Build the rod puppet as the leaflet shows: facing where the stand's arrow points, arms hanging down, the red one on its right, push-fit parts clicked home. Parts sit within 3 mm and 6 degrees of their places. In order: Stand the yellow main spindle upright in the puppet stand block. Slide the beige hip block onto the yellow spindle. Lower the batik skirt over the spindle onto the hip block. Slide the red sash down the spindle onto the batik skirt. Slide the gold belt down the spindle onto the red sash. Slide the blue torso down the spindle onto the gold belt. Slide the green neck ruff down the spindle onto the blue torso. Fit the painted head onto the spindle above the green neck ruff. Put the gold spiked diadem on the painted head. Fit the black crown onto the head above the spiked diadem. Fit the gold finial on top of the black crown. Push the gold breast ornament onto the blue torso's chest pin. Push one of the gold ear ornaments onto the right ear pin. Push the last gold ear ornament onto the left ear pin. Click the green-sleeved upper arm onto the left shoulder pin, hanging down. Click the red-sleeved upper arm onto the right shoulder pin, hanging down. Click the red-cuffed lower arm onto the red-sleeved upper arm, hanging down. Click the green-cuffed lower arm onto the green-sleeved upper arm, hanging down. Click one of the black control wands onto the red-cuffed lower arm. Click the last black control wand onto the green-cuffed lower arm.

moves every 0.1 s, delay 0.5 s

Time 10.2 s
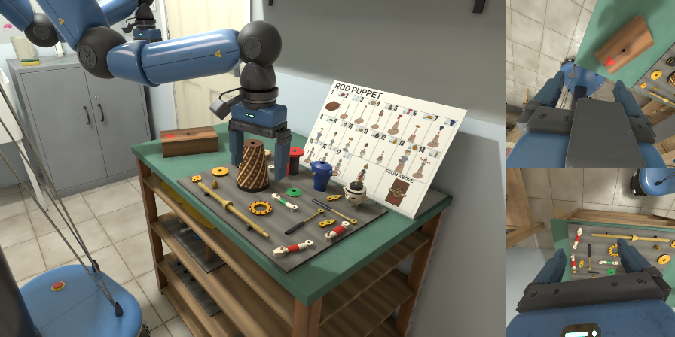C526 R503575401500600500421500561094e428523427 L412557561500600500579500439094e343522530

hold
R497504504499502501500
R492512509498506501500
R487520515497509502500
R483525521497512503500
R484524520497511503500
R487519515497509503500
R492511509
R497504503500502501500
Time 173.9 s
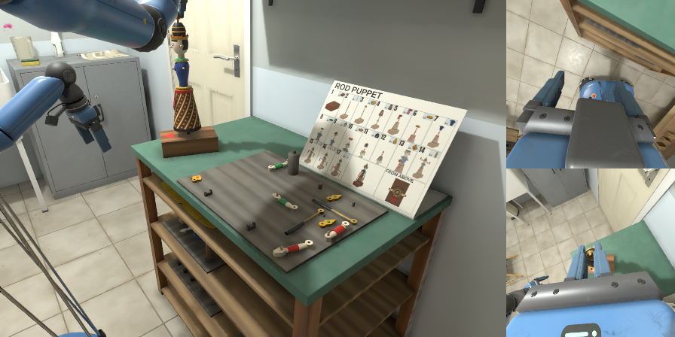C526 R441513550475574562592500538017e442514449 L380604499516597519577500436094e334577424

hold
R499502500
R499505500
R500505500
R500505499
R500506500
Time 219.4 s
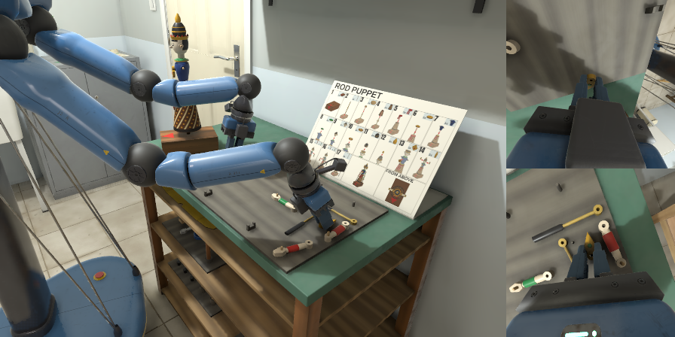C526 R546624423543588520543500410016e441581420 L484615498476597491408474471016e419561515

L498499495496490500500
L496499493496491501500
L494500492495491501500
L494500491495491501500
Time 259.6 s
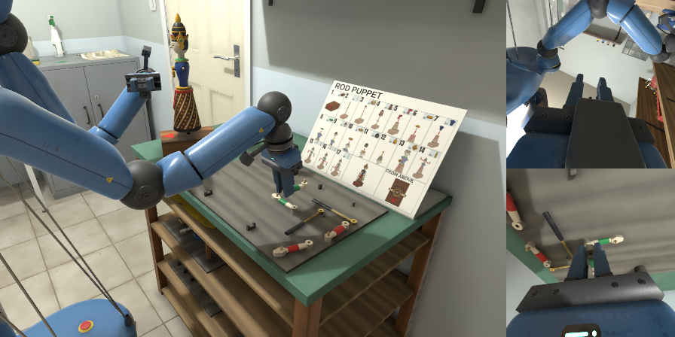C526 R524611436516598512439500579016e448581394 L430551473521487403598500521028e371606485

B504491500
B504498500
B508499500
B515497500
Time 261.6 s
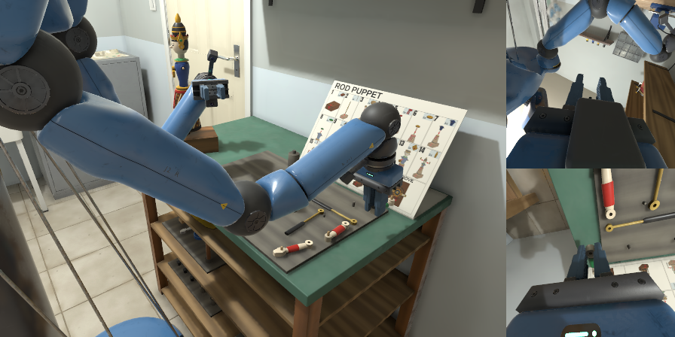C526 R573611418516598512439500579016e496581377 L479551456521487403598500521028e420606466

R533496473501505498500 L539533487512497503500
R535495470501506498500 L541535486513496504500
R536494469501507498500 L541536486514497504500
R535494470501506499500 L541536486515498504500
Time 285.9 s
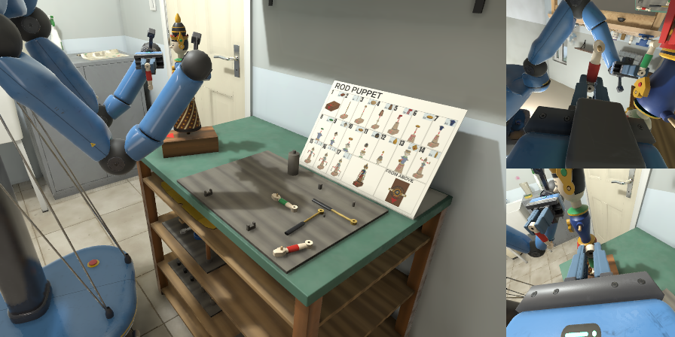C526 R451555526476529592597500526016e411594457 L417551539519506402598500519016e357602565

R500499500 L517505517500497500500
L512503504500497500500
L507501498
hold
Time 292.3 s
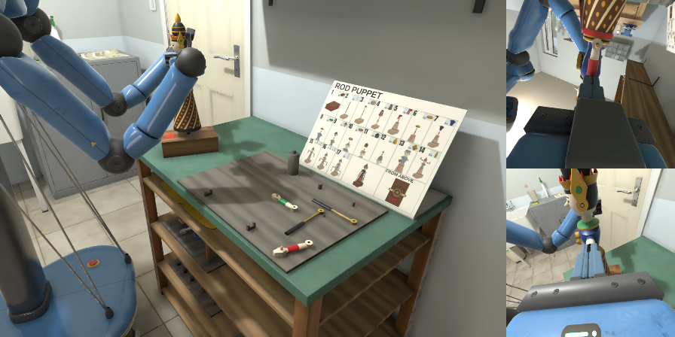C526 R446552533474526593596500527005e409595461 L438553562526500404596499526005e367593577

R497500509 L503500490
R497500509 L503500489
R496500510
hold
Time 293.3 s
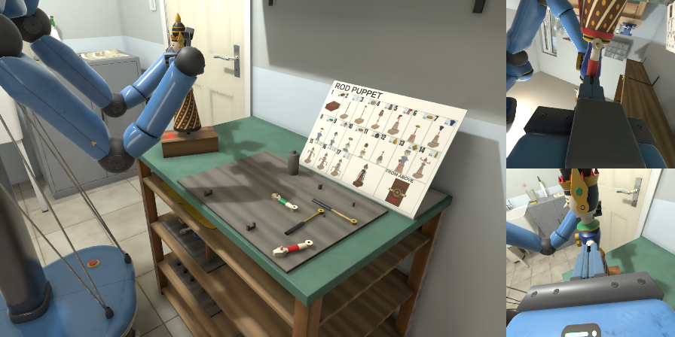C526 R446552534475526593596499527005e409595461 L438553561527500404596499527005e367594577

hold
hold
R499500502 L501500498
R498500506 L502500494
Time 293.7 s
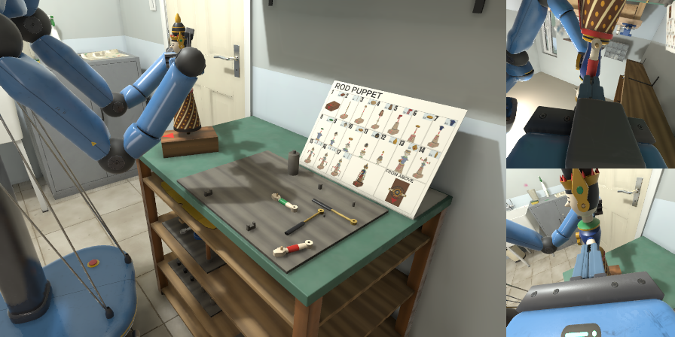C526 R446552533474526593596499528005e409595461 L438553562527500404596499527005e367593577

R497499509 L502500491
R497499509 L502499491
R498500506 L502499494
L501500497
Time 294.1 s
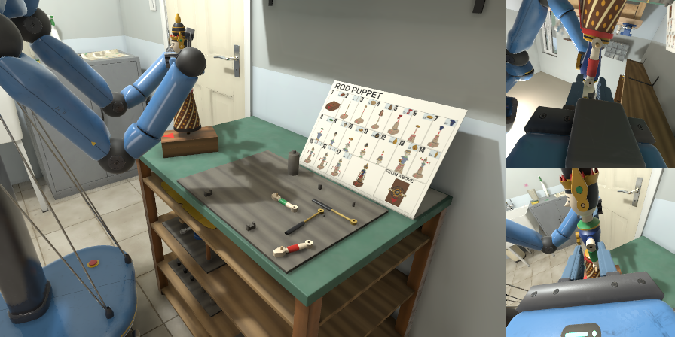C526 R446552533474526593596499528029e409595461 L438553562527500404596499527028e367593577

hold
R499499500
R499499500500500500472 L499499500500500500472
hold
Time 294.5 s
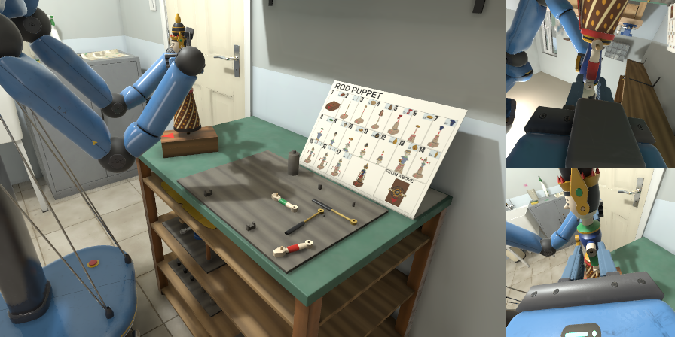C526 R445552536474526593596499528029e409594462 L439553559527500404596499527028e367594576

hold
L500500500
hold
R500500500
hold
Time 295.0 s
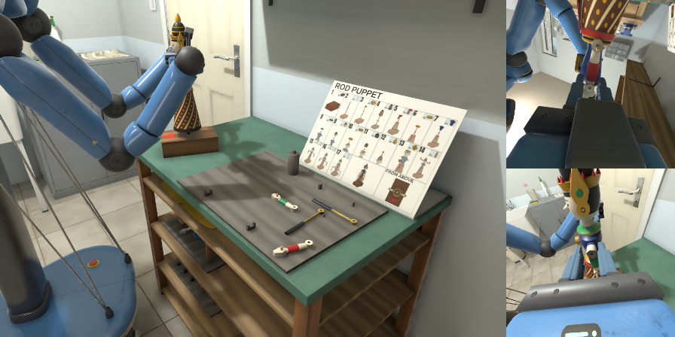C526 R445552537474526593596499528029e409595463 L439553558527500404596499527028e367594575

hold
hold
hold
R500500499 L500500501
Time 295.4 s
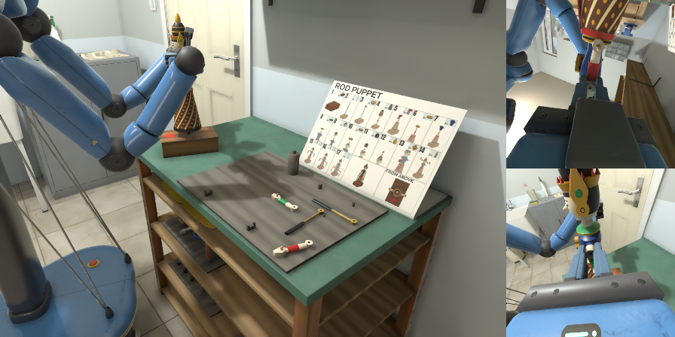C526 R445552537474526593596499527017e409595463 L439553558527500404596499527016e367594575

R500500497 L499500503
hold
R501500497500500500500
hold
hold
hold
R500500499500500500513 L500500501500500500513
R500500500 L500500500
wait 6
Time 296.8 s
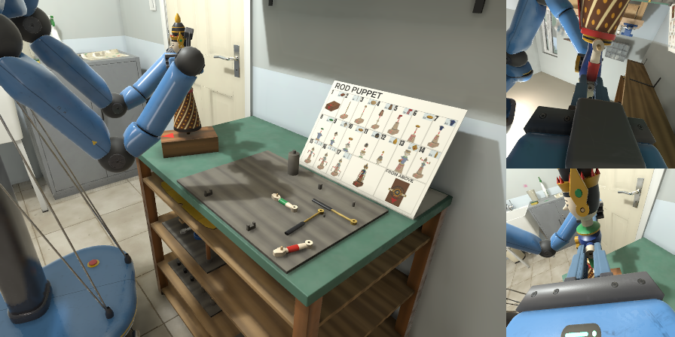C526 R445552537474526593596499527023e409595463 L439553558527500404596500527016e367594575

hold
R504500488 L496500510
R509501478500498500500 L490501519
R514503481499492500500 L477503514502498500500
R518505490499487500500 L466505501503497501500
R516505495499487499500 L462502485503496501500
R511504497499490499500 L463498472504497501500
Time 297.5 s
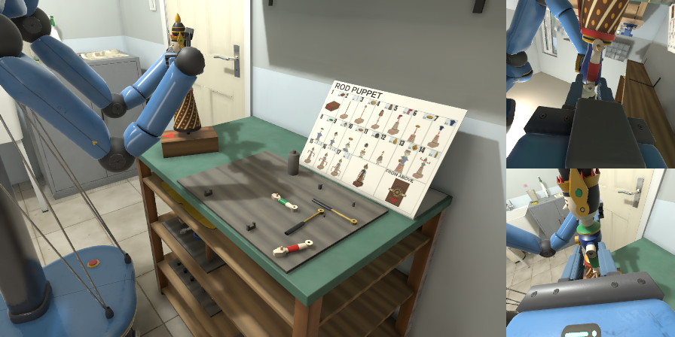C526 R445552537474526593596499528029e409595463 L439553558527500404596499527029e367594575

R505501498 L463496465504498501500
L464495465504498502500
L465495466503498502500
R500500500 L467495469503498501500
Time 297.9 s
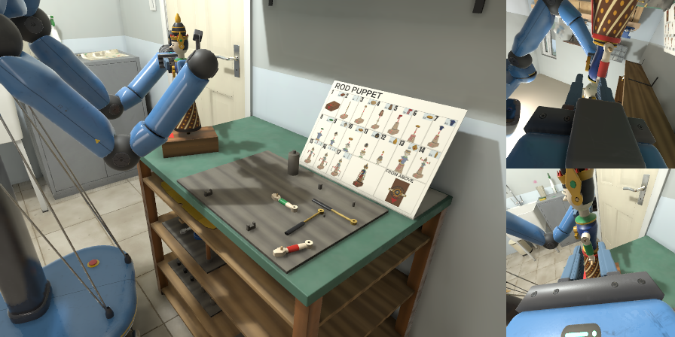C526 R450553530466526590594499535029e415591460 L432554563529502404596499529029e361597576

L474496475503499501500
L482497483502499501500
L491498491
hold
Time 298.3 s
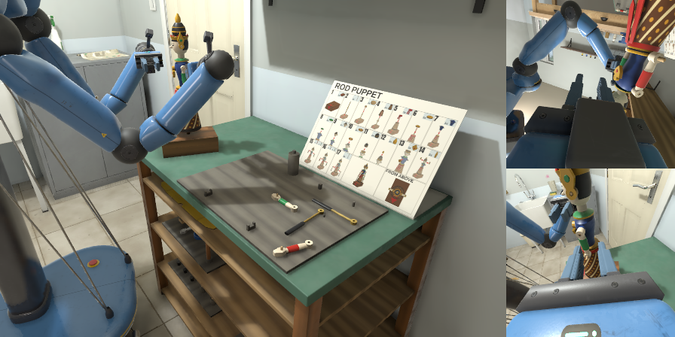C526 R454554529456527586589499546029e419587461 L414553549534510406594499534029e350604567

hold
L500500500
hold
hold
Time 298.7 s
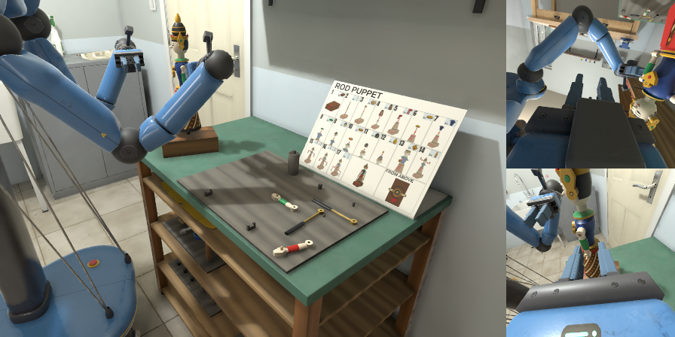C526 R454555529456527586589499546029e419587461 L402552539537514408593499537029e343607561

hold
L500500499
hold
hold
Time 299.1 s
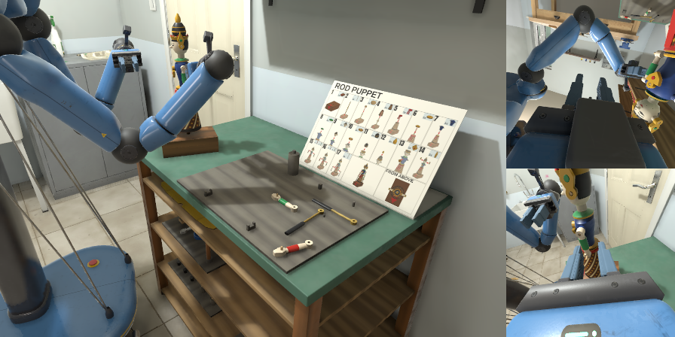C526 R454555529456527586589499546029e419588461 L402551538537514408593499537029e343607561

hold
R499498500 L499498500
R500493500e500493500 L499493500e500494500
R500486500e500485500 L500486500e499486499
R499480500e500480500 L500480500e499480499
R499476500e501477501 L499476500e502478502
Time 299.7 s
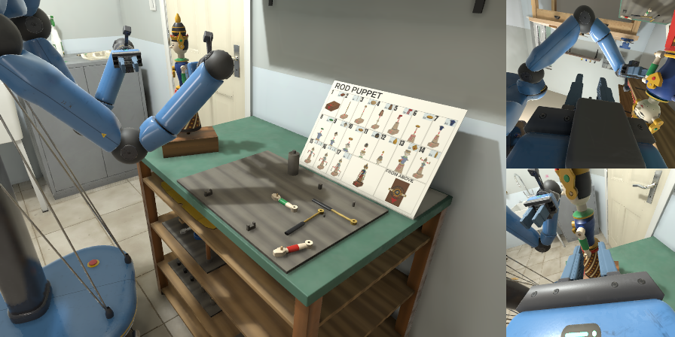C526 R454555529456527586589499546029e419588461 L402551538537514408593499537029e343607561

R500474500e503477501 L499475500e503478503
R500476500e502478501 L500476500e503479502
R500479500e501479500 L500478500e501480500
R500480500e500480500 L500480500e499480499
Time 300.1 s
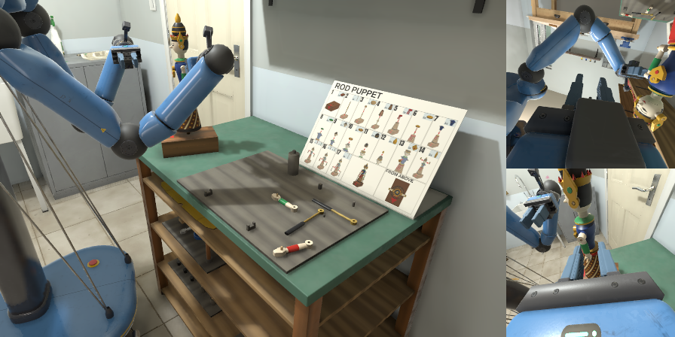C526 R454550529456527586589499546029e419584461 L402547538537514408593499537029e343604561

R499481500e500480500 L500481500e498480499
R499480499e500480500 L500480500e499480499
R500479500e501479500 L500479499e500480500
R500479500e501479500 L500479499e500480500
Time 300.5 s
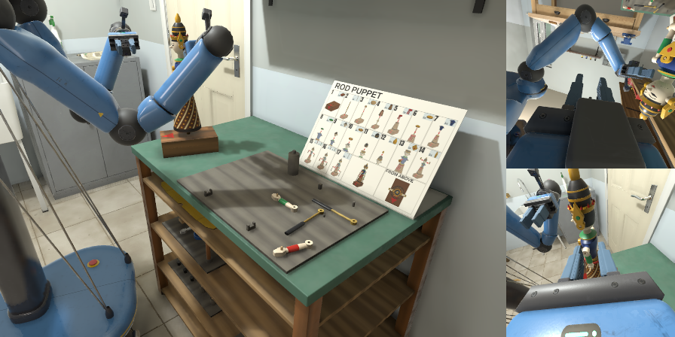C526 R454539529456528586589499546029e420574461 L401536538537514408593499537029e344594562

R500481500e500480500 L500481500e499480499
R500484500e498481499 L499484500e496481497
R500490500e497486499 L499490500e495486496
hold
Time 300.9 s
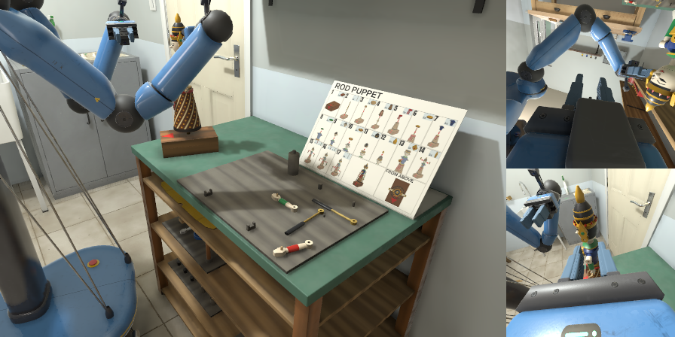C526 R454530529456527586589499546029e420565461 L402527538537514408593499537029e344585562

hold
hold
R500499500
hold
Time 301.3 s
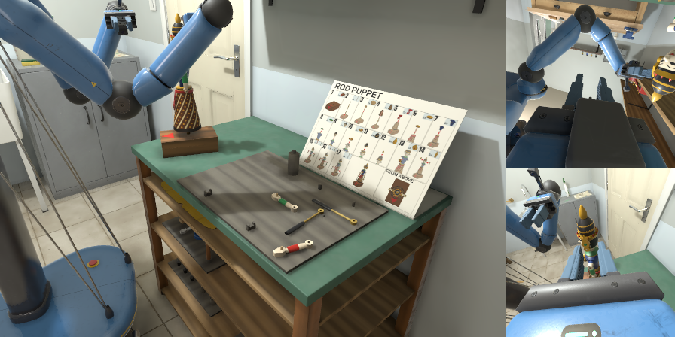C526 R454522529456527586589499546029e420556461 L401519538537514408593499537029e343576561

B500499500
B502494500
B505486500
B507478500
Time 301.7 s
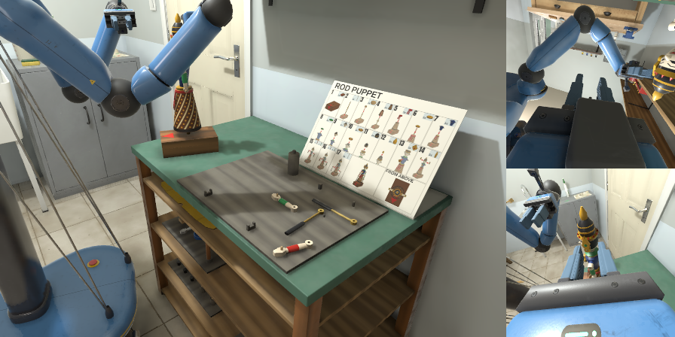C526 R454522529456527586589499546029e419555461 L401519538537514408593500537029e343574561

B510470499
B512462499
B514456500
B516451500
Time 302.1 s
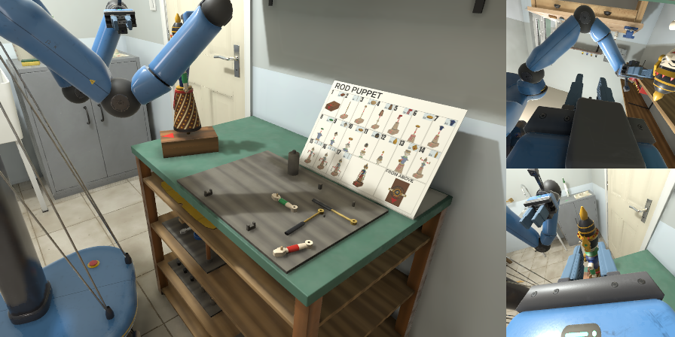C526 R454522528456528586589499546029e420555460 L402519537537514408593499537029e343574560

B518446500
B519442500
B520438499
B521436499
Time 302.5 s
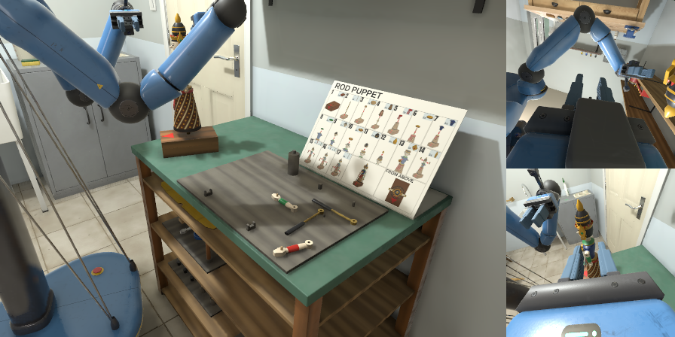C526 R464522515456528586589499546029e428555449 L412519524537514408593499537029e352574549

B521435500
B521435500
B521435499
B520437499
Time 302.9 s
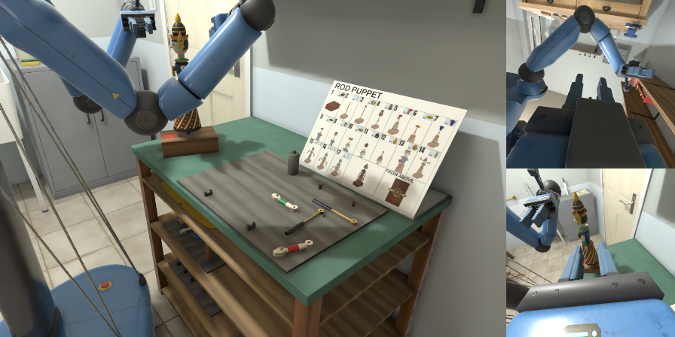C526 R480522495456528586589499546029e443555430 L428519504537514408593499537029e367574529

B519440500
B518444500
B517449499
B515455499
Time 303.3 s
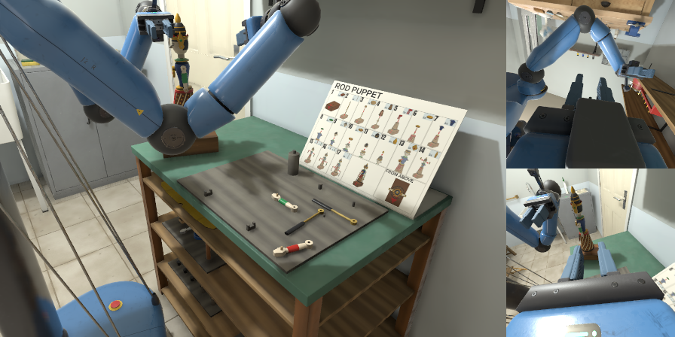C526 R499522470457527586589499545029e462555405 L447519479536514408593499537029e386574505

B513461500
B511468500
B508475500
B505483500
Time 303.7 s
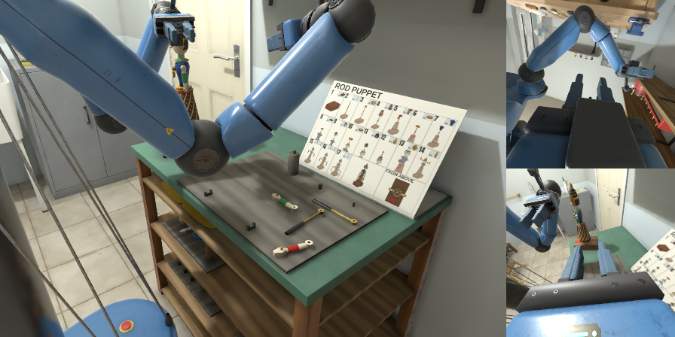C526 R516522447457527586589499545029e479555383 L464519457536514408593499536029e403574483

B503491500
hold
hold
hold
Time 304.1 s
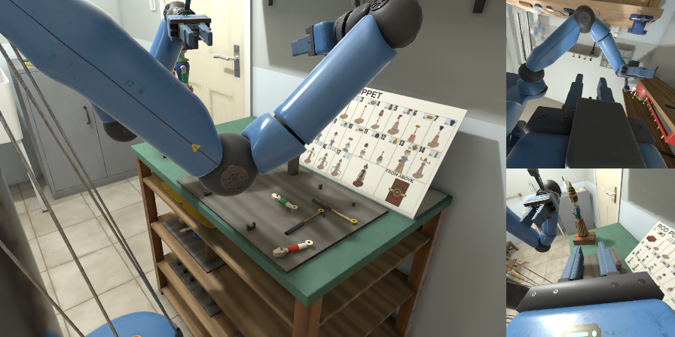C526 R527522434457527586589499545029e490555368 L474519443536514408593500536029e414574468

hold
hold
hold
hold
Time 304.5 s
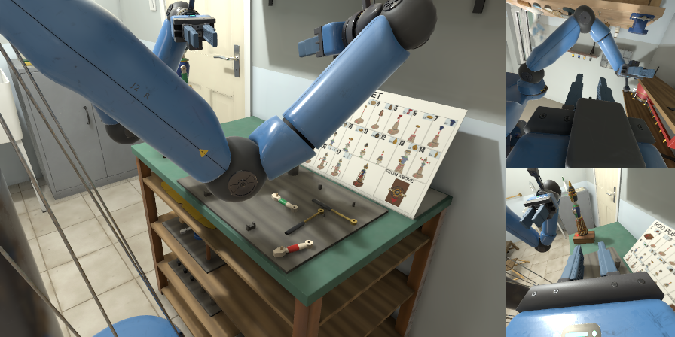C526 R529522431457527586589499545029e493555364 L476519440536514408593499536029e418574464

hold
hold
L501512495503501501500
L504526488507501503500
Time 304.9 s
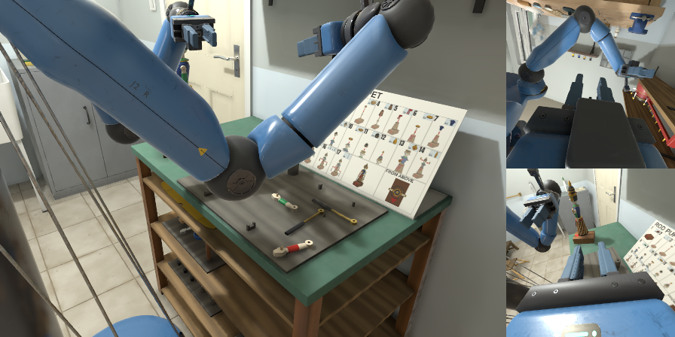C526 R529522431457527586589499545029e493555364 L476519441536514408593499536029e417574464

L505538481511502504500
L506547478513502505500
L506551478514502505500
L506552479515502505500
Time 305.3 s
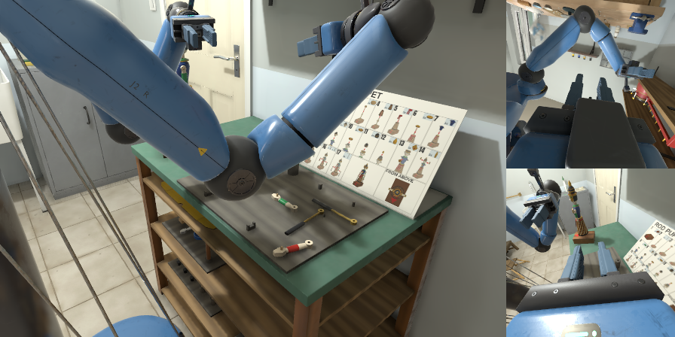C526 R529522432457527586589499545029e493555364 L476519441536514408593499536029e418574464

L506552479515503505500
L506552480515503505500
L506553481516503505500
L506553482516504505500
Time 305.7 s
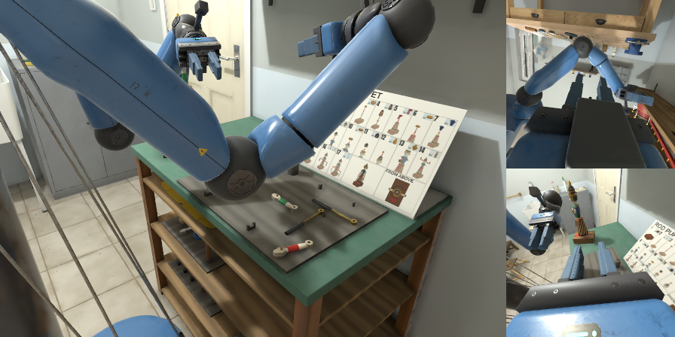C526 R529522431457527586589499545029e493555364 L479538432532532411594500533029e413576457

L505553484515505504500
L503554487515506503500
L502553490516508503500
L501551493516509502500
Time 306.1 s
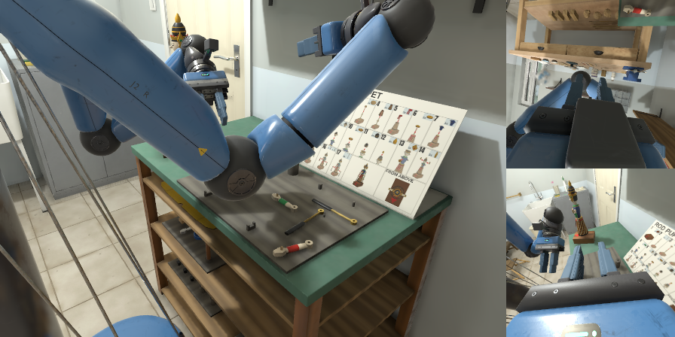C526 R529522432457527586589499545029e493555364 L481558424525551418596500529029e406577452

L500544495515511501500
L499536496514512501500
L499529497514512501500
L498524497513513500500
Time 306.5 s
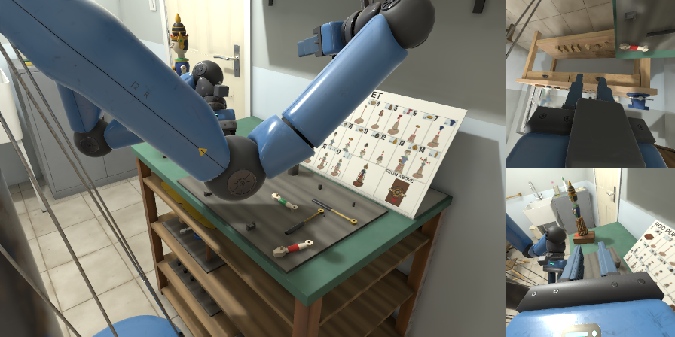C526 R529522431457527586589499545029e493555364 L483586416514572432598500519029e403577450

L498519496513514499500
L498516496512514498500
L499513497511515498500
L499510498510516498500
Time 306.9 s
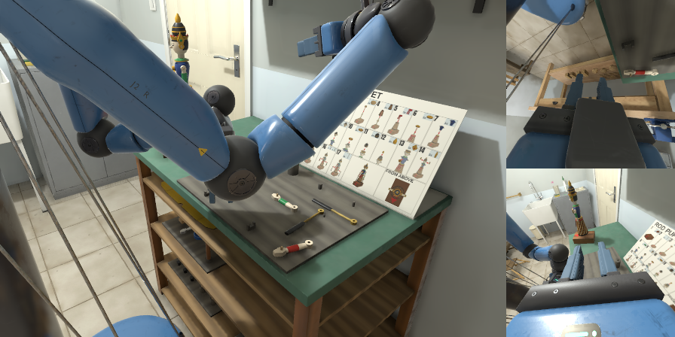C526 R529522431457527586589499545029e493555364 L483604413501586449600499502029e405577449

L501507498509516497500
L502505499508516497500
L502504499507517497500
L503503500506518497500
